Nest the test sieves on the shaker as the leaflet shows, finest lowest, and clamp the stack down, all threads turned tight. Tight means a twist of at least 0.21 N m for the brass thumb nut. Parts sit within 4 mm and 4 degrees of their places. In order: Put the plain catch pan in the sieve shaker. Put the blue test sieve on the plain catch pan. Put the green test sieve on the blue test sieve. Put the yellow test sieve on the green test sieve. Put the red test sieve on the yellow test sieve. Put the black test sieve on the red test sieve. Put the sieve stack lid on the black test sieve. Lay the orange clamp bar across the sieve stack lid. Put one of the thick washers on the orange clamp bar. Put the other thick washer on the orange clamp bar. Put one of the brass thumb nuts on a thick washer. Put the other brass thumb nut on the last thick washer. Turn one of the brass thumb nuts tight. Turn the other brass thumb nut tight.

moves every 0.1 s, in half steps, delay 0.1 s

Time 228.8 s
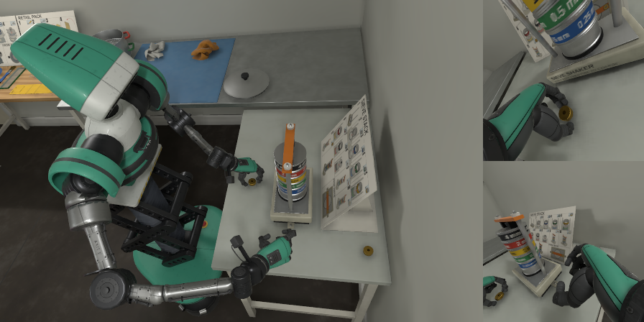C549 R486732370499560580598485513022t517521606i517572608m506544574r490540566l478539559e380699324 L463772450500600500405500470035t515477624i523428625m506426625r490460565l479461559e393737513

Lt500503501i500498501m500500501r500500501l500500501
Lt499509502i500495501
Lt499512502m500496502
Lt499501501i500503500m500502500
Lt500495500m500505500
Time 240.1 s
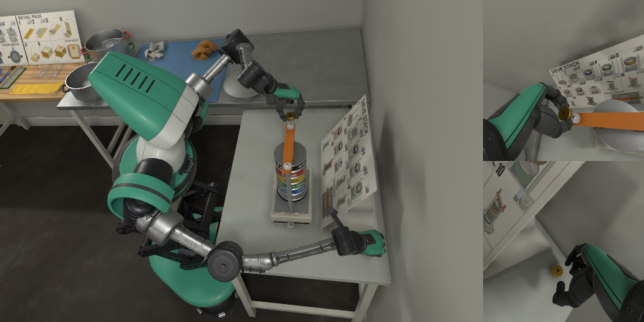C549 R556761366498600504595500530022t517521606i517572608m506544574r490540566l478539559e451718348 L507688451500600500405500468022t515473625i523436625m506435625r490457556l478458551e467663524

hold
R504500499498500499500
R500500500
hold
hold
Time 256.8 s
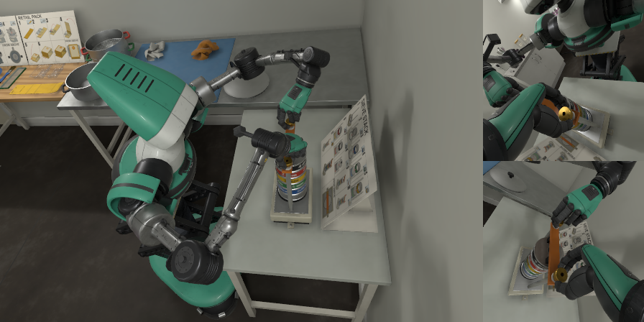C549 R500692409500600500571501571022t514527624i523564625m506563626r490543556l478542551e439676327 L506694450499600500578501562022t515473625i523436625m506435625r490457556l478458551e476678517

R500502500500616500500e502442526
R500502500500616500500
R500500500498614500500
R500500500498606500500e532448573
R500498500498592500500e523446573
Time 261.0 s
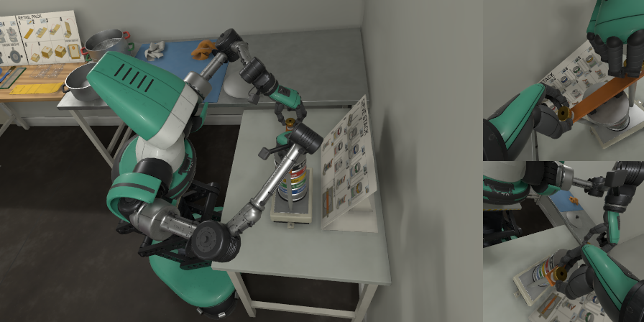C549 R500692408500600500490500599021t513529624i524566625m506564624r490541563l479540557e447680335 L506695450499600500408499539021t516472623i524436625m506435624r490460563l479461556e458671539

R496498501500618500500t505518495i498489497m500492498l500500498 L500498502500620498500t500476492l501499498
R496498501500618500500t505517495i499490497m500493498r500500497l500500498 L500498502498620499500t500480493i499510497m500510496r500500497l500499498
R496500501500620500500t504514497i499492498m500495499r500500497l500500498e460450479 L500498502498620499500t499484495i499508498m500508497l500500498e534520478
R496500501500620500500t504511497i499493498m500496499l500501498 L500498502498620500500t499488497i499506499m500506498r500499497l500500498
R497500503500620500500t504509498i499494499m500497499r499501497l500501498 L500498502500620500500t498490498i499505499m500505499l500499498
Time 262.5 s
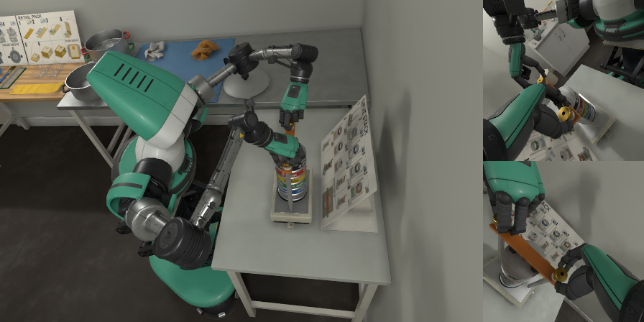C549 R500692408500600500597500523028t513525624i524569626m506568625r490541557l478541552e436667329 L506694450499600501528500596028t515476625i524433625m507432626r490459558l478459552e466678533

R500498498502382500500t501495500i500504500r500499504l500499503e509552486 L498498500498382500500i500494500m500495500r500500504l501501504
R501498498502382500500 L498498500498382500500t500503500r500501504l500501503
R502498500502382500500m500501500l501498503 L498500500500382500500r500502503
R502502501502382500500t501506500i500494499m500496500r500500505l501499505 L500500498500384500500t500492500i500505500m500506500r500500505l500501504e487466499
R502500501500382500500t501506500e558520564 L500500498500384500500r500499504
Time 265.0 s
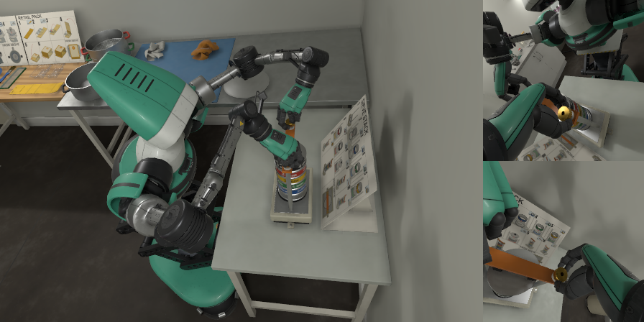C549 R500692408501600501592500462024t515527624i523565625m506566624r490542557l478541551e439655340 L506694451500600499578501563022t515472624i523435624m506434625r490457556l478458551e475677518

Rt504519495i499491498m500493498r500501499
Rt503517495i499492498m500494498 Lt500482495i499506498m500508497
R500500500498486500500t501507498i499497499m500498499 L497498497500486502500t500493498i500502499m501503499
R500500500498466500500t500499500i500501500m500501500r500499500 L497498497500466502500t500501500i500499500m501500500
R500500500500432500500t500499500m500502500 L498498499500434500500t500501500m500499500
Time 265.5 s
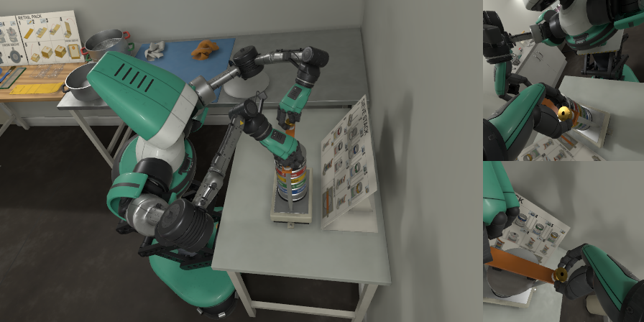C549 R500692409500600500596500471025t516526624i523566625m506566624r490542556l478542551e439656338 L506694451499600500571501571024t514474624i523435625m507434625r490457556l478458551e474677520

R500500500502404501500t500499500i500502500m500502500e477550438 L500498498500406500500t501501500i500498500m500498500e454500575
R500500498502386501500t499498500i500503500m500503500 L500498500500388500500t501501500i500497500m500497500
R500498498502382500500t499496500i500505500m500504500r500500501l500500501 L500498500500382500500t501504500i500495500m500495500
R500498500502382500500i500505500m500505500r500498503l501498503 L498498500498382500500t501505500i500495501r500502504l500500503
R500498500502382500500t500497500r500499505l501498506e517550494 L498500500498382500500i500496501r500501504l500501504e447484547
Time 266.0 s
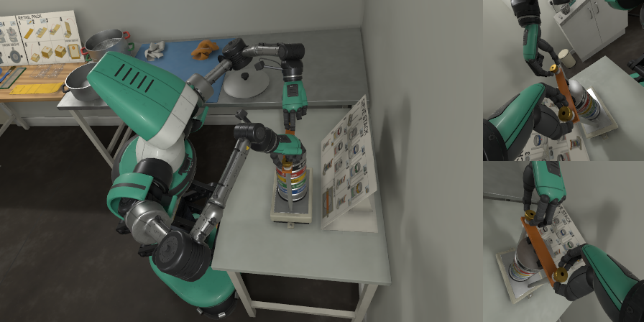C549 R500692408500600499581501559035t515522624i524571625m506571625r490541557l478542552e436670327 L506694450499600501487499599034t515478624i523429625m507428625r490458557l478458552e462677538

R500500500502382500500m500502501l500499503 L500500500498382500500t500502500r500502507l501502506
R502500500502382500500t500503500i500498500m500499501r500500507l500499506 L500498500500382500500t500497500i500502500m500502500r500501507l501502506
R502500501502380501500t500506500i500495500m500496500 L500498500500382500500t500494500i500506500m500505500
R502500501502382501500i500495500m500495500e562516572 L500498500502382500500m500505500e512452471
R500500502500386502500t500505500i500495500m500495500 L500500498502388500500t500496500i500505500m500505500
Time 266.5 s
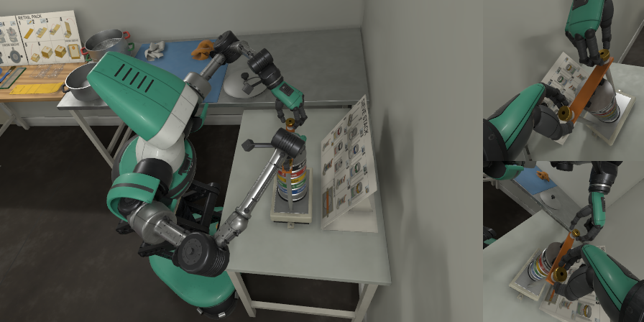C549 R500692408500600500492500600029t515525624i524569625m506570625r490540566l478539559e448679336 L506695450498600499409499542028t515475624i523432626m507431626r490460566l479461559e458670539

R498498500500398500500i500496500m500495500 L500500498502398500500t500496500i500501500m500501500
R498498500500450500500t501509498i499494499m500497499r500500499l501500499 L500498500501452498500t501491498i500505498m499504498r500500499
R498500500498516500500t501522493i498489497m500492496r500500497l501500497e490496486 L500500502501516498500t502479493i499511496m499511495r500500497l500500498e492502510
R498500500498572500500t502529489i498487496m500490495 L499500502502572500500t503472489i498515495m499515494
R498500500498602500500t502524491i498488496r500500497 L499498502502600500500t501473490i498513496m500512495r500500497l501500497
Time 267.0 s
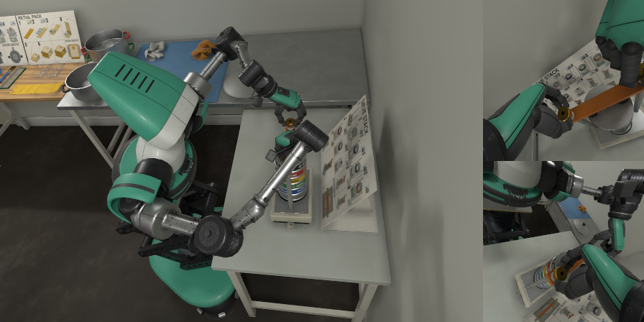C549 R500692408501600500471501596023t515528624i524567625m506566624r490540563l479539557e451679341 L506695450499600500402499522021t517471624i524436625m506434624r490460564l479460558e459666536

R498500500500616502500t502525491i499487496m500489496r500500497l501500498e438488420 L499498504502614500500i498514496m500513495r500500497
R499500502500618500500t502523492l501500498 L499498504500618498500t500476491i498513496l501499498
R498498500500618500500t502523493i498489497m500490497r500500497l500500498 L501498504498620499500t500478492i498512496m500512496r500500497l500500498
R498500500500618500500t503521493i498490497m499491497r500500497l500500498e454456472 L501498504498620500500t499482494i499510497m500509497l500500498e520520487
R499500502502618500500t503519495i498492498m499492498l500500498 L500498502500620500500t499485496i499508498m500508498r500499497l500500498
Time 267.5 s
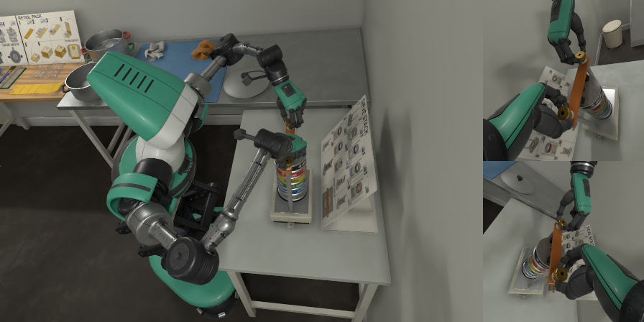C549 R500692408500600499566501575023t514528624i524566625m507566625r490540559l479539554e437673327 L506695451499600500465499594021t516471624i524436625m507433625r490460560l479460554e459676540

R500500500500618500500t503517495i499493498m499493498r500501498l500501498 L500498502500620498500t499487496i499507498m499507498r500499497l500499498
R500500500500618500500t503515496m500494498l500501498e500436533 L500498502498620500500t499489497i499506499m499506498l500499498
R500500500500618500500t503514496i499494498r500501499 L500500502498618500500t499491497i499505499r500499498l500499498
R500500500500608500500r499501499l500501499 L500500500500606500500t499491498m500506498e555496419
R502500500498590500500t502512497i499495499m500495499 L500500498500590500500t499492498i499504499m500505498
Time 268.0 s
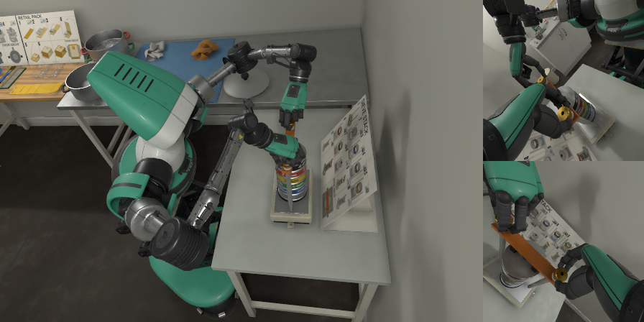C549 R500692408501600501599500487024t515527624i524566625m506566625r490541557l479541552e437658335 L506695451500600499559501580022t515472624i524436625m506433625r490458556l478459551e472678525

R502498500498544500500t501505499i500498500m500498500r500501500 L500498498502542500500t500496499i500501499m500502499
R500498500498492500500t500501500i500501500m500501500r501499501l500499501 L500498498502492501500t500499500i500499500m500499500r500501501l500500501
R500500500500438502500t501500500i500502500m500502500e485526460 L498498499502440501500t500500499i500498500m500498500e473498550
R500500500500404502500t500499500i500502500m500503500 L500498498500406500500t500501499i500498500m500498500
R500500500500386502500t500499500i500503500m500503500 L500498500500386500500t501501500i500497500m500497500
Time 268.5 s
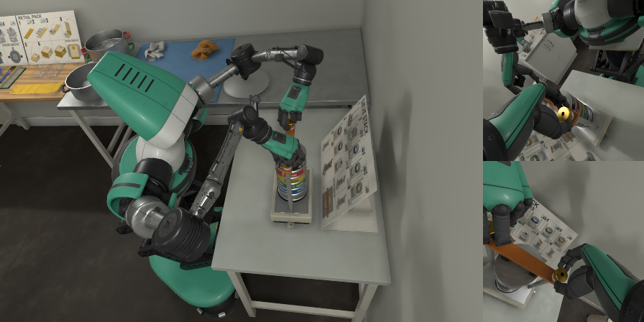C549 R500692409500600500600500502028t515525625i524567625m506568625r491540558l478540552e436660333 L506695451499600501547500588026t515474624i524434625m506431625r491459557l478459552e470677528

R500498500500382500500t499496499i500505500m500505500e489562453 L500498500500382500500t501504500i500495500m500495500e437494574
R500500500502380500500t500495500i500505500r499500503l501499503 L500498500498380500500t501505500i500493500r500500503l500500502
R500498498502380500500t500496500m500503500r499499504l501499504 L500498500498382500500t500504500i500495500l501503503
R502500500502380501500l500500503 L500500498498382500500l501502504e462482530
R502498500502380501500t500503500i499499500m500499500r500500506l500500505 L500500498500382500500t499499501i500501500m500501500r499500507l501501506
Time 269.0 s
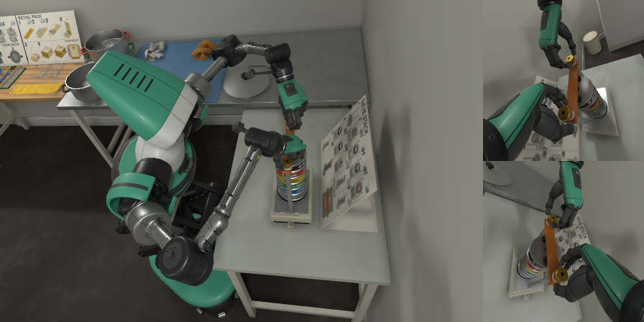C549 R500692408500600499551501586038t515520624i524573625m506573625r490539562l479539556e438674328 L506695451498600500449499586038t515480624i524427625m506426625r491459560l479461555e458675541

R502500501502380501500t500506500i499495500m500495500e556530553 L500500498500382498500t500496500i500504500m500505500
R500498502502382501500 L500498498500382500500l500500503
R500498502502388501500t500505500i500496500m500495500 L500498498502388500500t500495500i500504500m500505500r500500501e522444454
R500500502500398502500t500504500i500496500m500496500 L500498500502398500500i500504500m500505500
R498500500500450502500t501510498i500495499m500496499r500500499l500500499 L500498500501450498500i500504500
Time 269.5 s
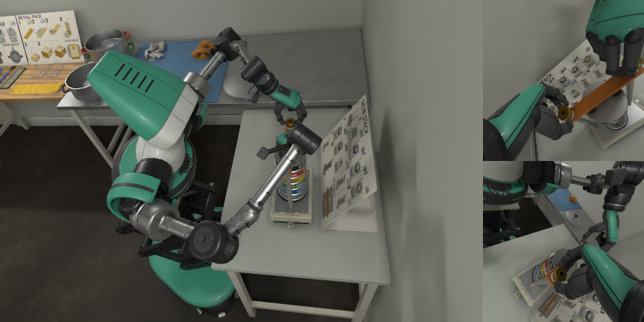C549 R500692408501600500458500591027t515526625i524569626m506567625r490540566l479539560e453679344 L506695450499600499400499507027t515474624i524432625m506432625r490460566l479461560e460664534

R498500500500516502500t502522493i499489497m500491496r500500497l501500497e490496484 L500500500501516498500i499500500m500501500
R498500499498572500500t503531487i498485495m499488494 L498500500502572500500t501486496i499506498m500507497r500500498l500500498
R496500499498602500500t503527490i498487496m499489495r500500497 L497498503502600500500t502473491i498511497m500512495r500500497l501500497e474544547
R496498501500614500500t503527490i498486496m500487495r500500497l501500497 L499498502500614500500t502470489i498513496m500514494
R498498500502618500500t504526491 L500498502500618498500i498514496m500516494r500500497l501499497
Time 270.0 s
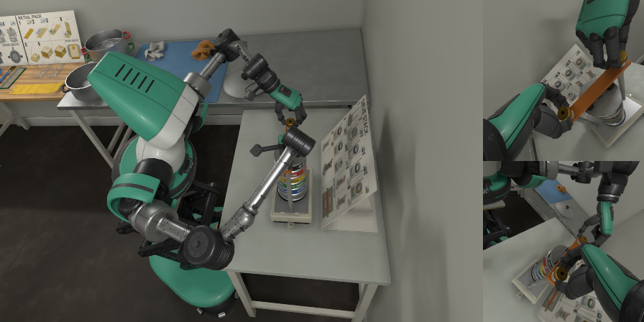C549 R500692408500600499511501599023t514529624i524567625m506566624r490540562l479539556e444677333 L506695450499600501418498557022t516471624i523435625m506434625r490460563l479461557e457671540

R499498502500618500500t504524491i498487496m500489496r500500497 L500498502498620499500t501474490m500515494r500500497
R498498500500618500500t505522493i498490497m499490497r500500497l500500498e452452472 L500498502498618499500t501477492i499512497m499514495l500500498e522522487
R499500502500618500500t505519495i498491498m499492498l500500498 L500498502498618500500t500480494i499509498m499511496r500500497l500500498
R499500502500618498500t505517495i498492498m500493498r500501497 L500498502500618500500t499484495i499507498m500509497l500500498
R499500502498618500500t505515496i498493498l500501498 L500498500498620500500t499488496i499506498m500508497r500499497l500499498e557504437
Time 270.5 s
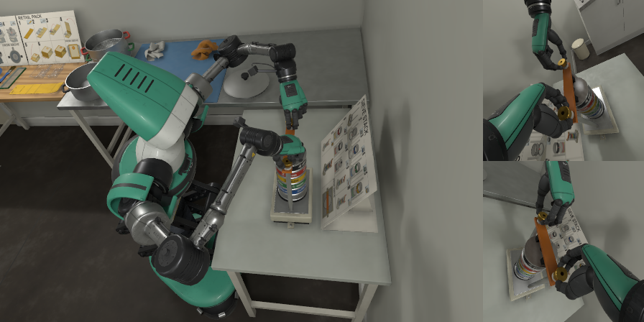C549 R500692408500600500590500543023t513528624i524566625m506566625r490540558l479539553e434666327 L506695451499600501505499600022t516472624i523435625m506434625r490460559l479460554e463677536

R500500500498618500500t505514496i498494498m500494498 L500498500498620500500t498491498i500504499m500506498l500499498
R500498500498608499500t504513497r499501499e520438565 L498498500500608500500t499492498i500503499r500499498l500499498
R500498500498590499500t504515496m500494498l500501499 L498498500500590500500t499489497i500504499r500499498
R500498500498558500500t504518495i499492498m500493498r499502499 L498498499500558500500l500499499
R500498500498526500500t504520494i499491498 L498498499t500487497i499504499m500507498r500499499
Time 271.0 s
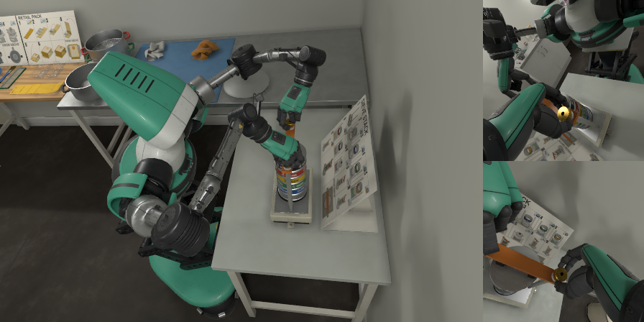C549 R500692408500600501593500464024t515527624i524566625m506565625r490541556l478541551e438654340 L506695451499600499576501565023t515473624i524436625m506434626r490458556l478459551e475677519

Rl500501500 L498498499502508500500t500485496m500507497r499498499
Li499504499m500507497
Rt504518495i498492498r500501500
R502498500498494500500t502511498i499495499m500496499 L498498499500492502500t500491498i500503500m500504499
R502500500500476500500t500502500i500499500m500499500r500499500 L498498499500474502500t500499500i500501500m500501500r500501500
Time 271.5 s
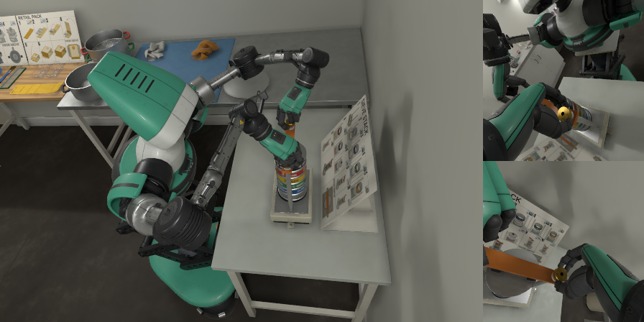C549 R500692408500600500593500463024t515527624i524566625m506565625r490543556l478542551e438654340 L506695451499600500577501563023t515473624i524436625m506434625r489457556l478458551e475677519

R500500500500450500500t500499500i500501500m500501500r500499500e485520464 L498498499500450500500t500501500i500499500m500499500e475496543
R500500500500418502500i500502500m500502500 L500498498502418500500t501501500i500498500m500498500
R500500500500394500500t499499500i500503500m500503500 L500498500500394500500t501501500i500497500m500498500
R500500500502382500500t499498500i500503500m500503500e485564444 L500498502500384500500t500502500i500497500m500497500e441498580
R500498500502382500500t500495500i500505500m500505500r500499502l500499501 L500498502498382500500t500506500i500493500m500494500r500501502l501501502
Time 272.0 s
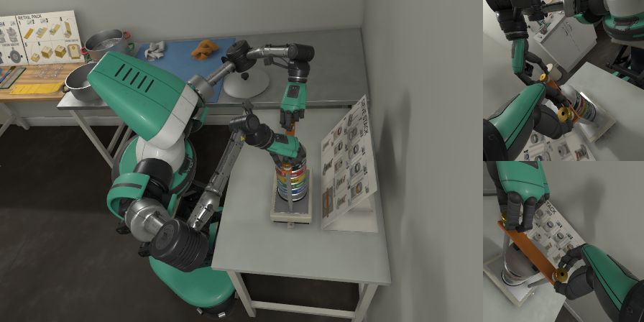C549 R500692409500600500595500532029t515524625i524569625m505568625r490542556l478542551e435664329 L506695451499600501518499598028t515476624i524433625m506431626r490458556l478458551e465677534

R500498500502382500500m500505500r500499504l501498505 L500498500498382500500t500504500r500501503l501502503
R502500500502380500500m501504500l500499503 L500500498498382500500m500497499r500501507l501502506e455480535
R504500499502380500500r500499506l501499505 L500500498500382500500r500501506l500500504
R502498500502380500500t500507500i500495500m501495500r500499506l501499505e554532545 L500498498500382500500t500494500i500505500m501506500r500501507l500501505
R500498500502382500500i500495500m500495500 L500498500500382498500i500505500m501504500
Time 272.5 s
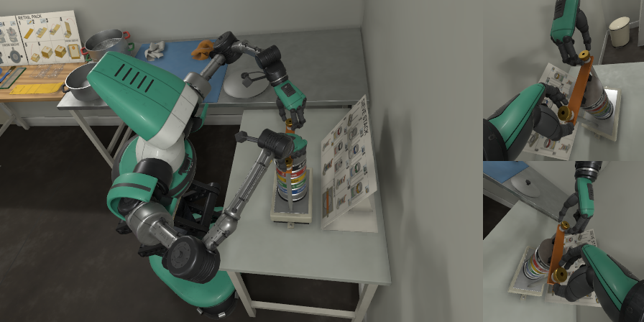C549 R500692408500600499522500597036t515521625i524572625m506572625r490540564l479539557e442676331 L506695450498600500426498567036t515479624i524428625m506428625r490460564l478460557e456672541

R500498502502384500500i500495500m500495500 L502498500500384498500i500505500m500505500
R500500502500390502500t500501500l500500501e558504587 L502500500502390500500t500496500i500505500e526444446
R500500502499420502500t501508498i499497499m500497499l500500499 L502500500502420500500t500494499i499503500m500504499r500500499
R498500500498484500500t502521494i499491498m499492497r500501498l500500498 L500498500502484500500t502482495i499507498m500508497r500500497l501499498
R498500500498546500500t502531488i498485496m499487495r500500497l501500497 L498498500502546500500t503470488i498512495m499513494
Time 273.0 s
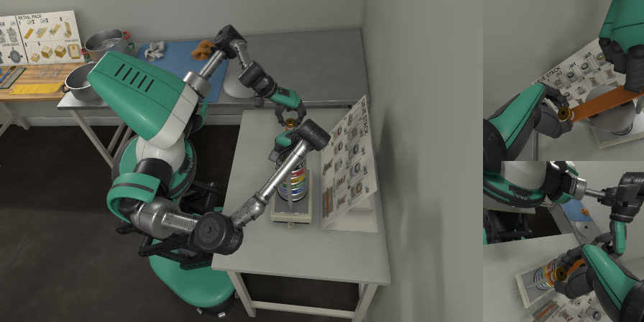C549 R500692408500600500454500589025t516527624i523568625m506566625r490540565l479539559e453678345 L506695450499600499400499503024t515473624i523434625m506433625r490460565l478461559e460663533

R498500500498590500500r500500497e454498427 L499498502502588500500t503472489i499511496m499512495r500500497l501499497
R498500500500610500500t503528489i498486496m500487495r500500497l501501497 L499498502500608498500t502473490i498513496m500514495r500500497
R498500500500616500500t502526491i498488496m500489496r500500497e435478425 L501496504498616499500l500500498e484546535
R498500500500618500500t502523493i498489497m500490497r500500497l500500498 L501496504498618499500t501476491m500513495r500500497l500500498
R498500500500618500500t502520494i499491498m500492498r500500497l500500498 L500496502500618498500t501479493i499511497m499511496l500500498
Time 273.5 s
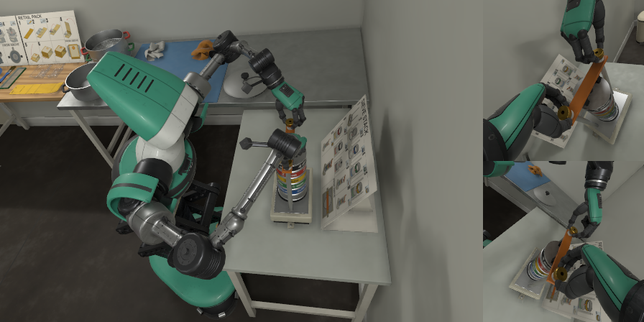C549 R500692408500600499540501592023t514528624i524566625m506566625r490540561l479540555e439674328 L506695451499600501439499579021t516471624i523434625m506433625r490460561l479460555e457674542

R498500500502618500500t502517495i499493498m500493498l500500498e459450483 L500498502500618498500t500482494i499509498m499510497r500499497l500499498e532518478
R500500500502618500500t502515496i499494498m500494498r500501497l500501498 L500498502498620500500t500484495i499508498m500509497r500499497l500499498
R500500500500618500500t502513497i499495499m500495499l500501498 L499498502498620500500t499486496i499507498m500508497l500499498e555502444
R500500502498618500500t502512497m500495498 L498498500500618500500t499488497i499506499m500507498r500499498l500499498
R500500500498614500500i499495499r500501499l500501499e519436561 L498498500500612500500t500489497
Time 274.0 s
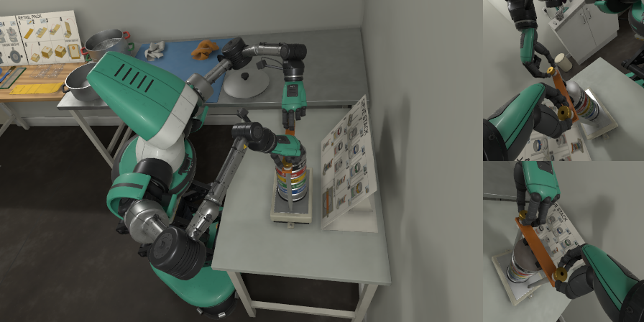C549 R500692408500600500599500515024t514527625i524566625m506566625r490541557l478541552e434661330 L506695451500600500535500594022t514471624i524435625m505433625r490459557l478459552e467676531

R500500500498600500500t503512497i499496499 L498498500500600500500t501490497i499504499r500499499
R500500498498570500500t502507498i499498499m500497499 L498498500500568500500t500494499i500502500m500504499
R500500498498518500500t500501500i500499500m500499500r500499500 L496498499502516500500t500499500i500500499m500501500
R500500500500466502500t499500500i500501500m500501500l500499500e491514478 L498498499502464501500t500499500i500499500m500499500r500501501
R500500500500420502500t500499500i500502500m500502500 L498498500502420501500t500500499i500498500m500498500e461498563
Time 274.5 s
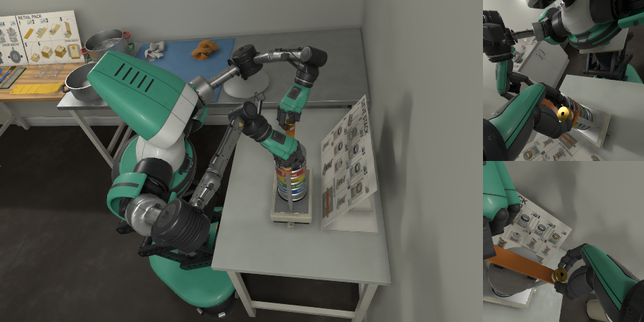C549 R500692408501600500597499477026t514525625i524566625m506566625r490541557l478541551e437655337 L506695451499600500567501574025t514474625i523435625m505433626r490458556l478458551e473677523

R500500500500394502500t499499500i500503500m500503500 L500498500500394500500t501501499i500497500m500497499
R500498498500382500500t500498499i500503500m500503500 L500498500500382500500t500502500i500496500m500497500e439494580
R500498498500380500500t500494499i500505500m500506500r500500503l501500501 L500498500500380500500t501506500i500493500m500494499r500500502l500501501
R500498500502380500500t501496499m500504500r500499504l501499505 L500498500500382500500i500495500m501496500r500501504l501502505
R502500500502380501500t501497500r500500507e529554501 L500500498498382499500m501498500l500501503e453482538
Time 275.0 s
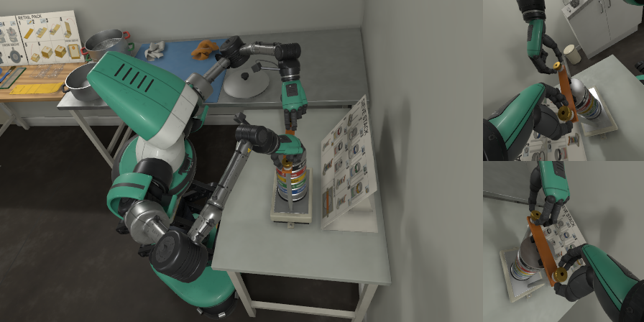C549 R499692408500600499575501566037t514520624i524572625m506573625r490540559l479540553e435669326 L506695451499600501477498597037t515479624i524427625m506426625r490460559l478459553e460676539

R504498499502380501500 L501500498498382499500r500500506l501501506
R502498500502380501500t500505500i500496500m500497500r500501505l500499505 L500500498500382500500t500495500i500504500m500504500r500500506l500501505
R500500502502380501500t500505500m500496500 L500500498500382500500m500505500e503456479
R500500502502384501500t500505500i500496500e561514576 L501498498500384498500m500505500
R500498502502390501500t500503500i500496500m500496500 L501498498501390498500t500497500i500504500m500505500
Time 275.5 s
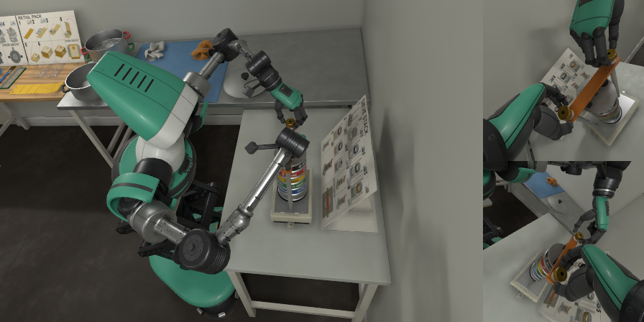C549 R500692408500600499483501599030t515524624i524569625m506569625r491541566l479539560e448678338 L506695450498600499406499533029t515475624i524431625m506431625r490460566l478461559e457667538

R500496500502420501500t500503500i500496500m500496500 L500498500502420500500t500497500i500504500m500505500
R498500500500482502500t500503500i500501500 L500500500502484500500m500503500
R498500499498546500500i499499500m500499500e476500458 L500500502502546500500t500499500i500501500m500502499
R498500499498590500500t502516496i499492498m500494498r500500498l500501498 L498500500500590500500t501485496i499506498m500507497r500499498l501500498
R498500499500610500500t503528490i498484495m499488495r500500497l501500497e439488418 L497500503500610498500t502473491i498512497m499512495r500500497e474550547
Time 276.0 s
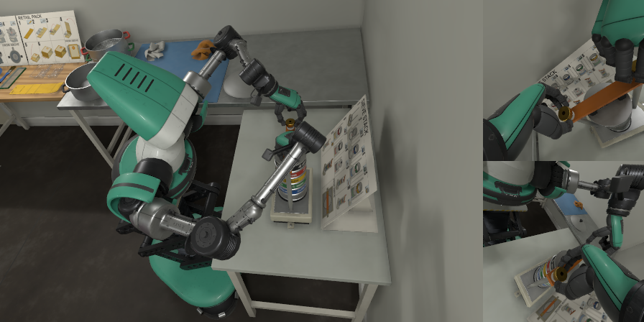C549 R500692408500600499480501598025t514528624i524568625m506567625r491541566l479539560e449678338 L506695451498600500405498530025t516474624i524434625m506434625r490460566l478461559e458667537

R498498500500618500500t504531488i498483495m499486494l501500497 L499498502500616498500t502469488i498515495m499515494l501499497
R496498501502618500500t505529489i497483495m499487495r499500497l501501497 L499498502500618498500i498516495r500500497
R498498500502618500500t506527490i497484495r499500497l501500497e446458463 L498498500498618500500t502473490r500500497l501500498
R498498500500618500500t506524492i498486496m500490497l500500498 L498498500498618499500t502476491i499515495m500513495r500500497l500500498
R498498500500618500500t505520494i499489497m500493498r500500497l500500498 L496498501498618499500t501479493i499512497m501511496r500500497l500500498e544512461
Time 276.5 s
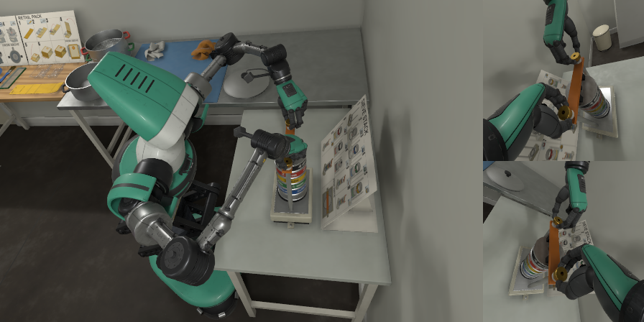C549 R500692408499600499573501568021t513529624i524566625m505564624r490540561l479539555e435669326 L506695451499600501475499597022t515471624i523434625m505435625r491460561l479460555e459675540

R498498500500618498500t504516495i499491498m500495498l500500498 L496498501500618498500t501482495i499510498m501510497r500500497l500500498
R498498500500618498500t504512497i499493499m500497499r500501497l500501498e505432546 L496498501500618500500t501485496i499508498m501508497l500499498e560500430
R498498500498614500500t504509498i498494499m501498500l500501498 L496498501500614500500t501488497i499507498m500507497r500499497l500499498
R498498500498600500500t504507499i499495499m501499500r500501498 L495498503500600500500t502490498i499505499m500506498l500499498
R500498500498576500500t503506499i499496499m501500500r500501498l500501499e518458559 L495500503500576500500t502491498i499503499m500505498r499499498e533496441
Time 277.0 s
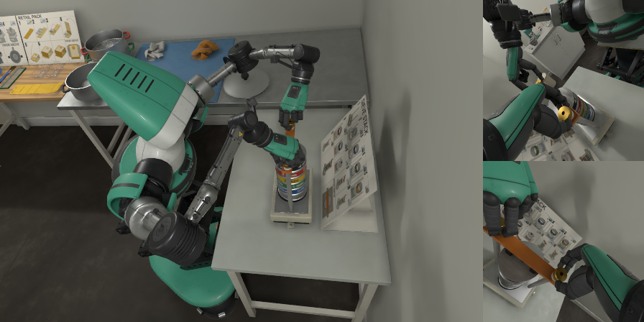C549 R500692408500600501598500479023t514527624i524566626m506564625r490541557l478540552e436655337 L506695451499600499566501575023t513473624i524435625m506434625r491459557l479459552e472677523

R499498502498542499500t503506499i499497499 L495498503502540500500r499499499l500499499
Rt503506499i499498499m500501500r500501500l500501500 L496498501504514499500t502491498m500504499
Rr500500502l501500501 Lt503488497r500498499
Rt504507498m499499499 L497500503502500500500t503485496i500504499m500506498
Rt504511498i500495499m500497499 L497500503t503484496
